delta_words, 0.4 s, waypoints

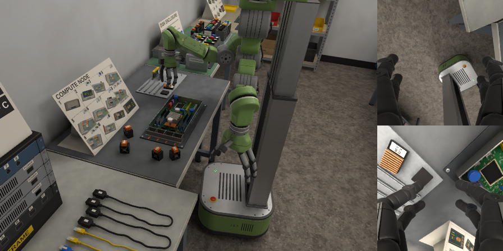R -82 761 1487, -4 99 -11, 48 -7 -88, 49, tips 18 -33 146, 18 32 147, -18 34 147, -18 -34 146. L 176 684 739, 0 100 0, -73 0 68, 126, tips 18 74 147, 18 -74 147, -18 -74 147, -18 74 147. Base. Camera 863, 2 58 82, 100 -4 0

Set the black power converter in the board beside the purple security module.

R left 19 down 6 away 87 tipaway 8 cw 32 tipright 3 close 2t500501500i500500500m500498500r500501500 L right 0 tipaway 0
